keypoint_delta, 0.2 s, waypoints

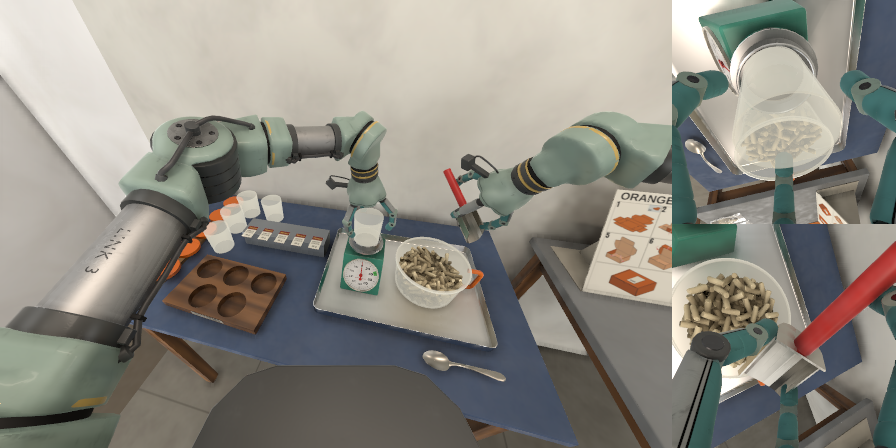R 295 320 423, -22 83 51, 87 -7 49, 87, tips 0 -14 148, 64 38 146, -54 38 146. L 85 387 465, 15 98 10, -13 -9 99, 96, tips 0 56 147, 48 -28 147, -48 -28 147. Base. Head 0 40. Camera 1369, 0 65 76, 100 0 0

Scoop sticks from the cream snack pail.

R500500500513499507487501493t500526485i495483502m509477501 L500486500500500503501501495t500500500i500500500m499499500 B500500500 E500500
